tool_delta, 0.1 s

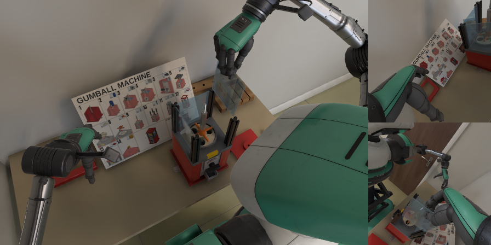R 122 476 475, -5 99 -13, -78 -11 -61, 0, tips 16 38 124, 24 53 125, 8 50 125, -10 43 56, -22 42 51. L -227 609 300, -1 100 0, 9 0 -100, 96, tips 15 16 121, 21 -108 123, 4 -110 123, -13 -111 119, -28 -108 100. Base. Camera 925, 1 83 56, 100 -1 0

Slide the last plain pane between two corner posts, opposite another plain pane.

R502500503501501502501t498516494i498494498m498491495r500500500l500500500 L500500500t500500500i500496497m500500500r500500500l500500500 B500500500
